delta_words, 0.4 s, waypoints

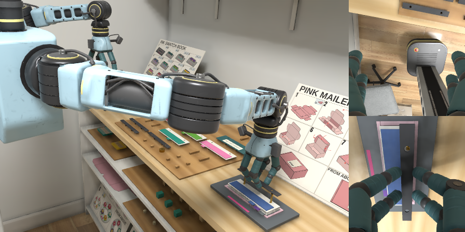R 243 471 762, 0 100 -1, 85 0 53, 13, tips 19 -14 131, 19 15 130, -19 15 130, -19 -15 130. L -261 301 1207, 0 100 0, 66 0 -75, 112, tips 19 66 131, 19 -66 131, -19 -66 131, -19 66 131. Base. Camera 538, 1 36 93, 100 -4 0

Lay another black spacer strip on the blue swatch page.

R right 1 down 4 away 1 tipaway 0 close 13t500502499i500496499m500497499r500503499 L right 0 tipaway 0 B500500500
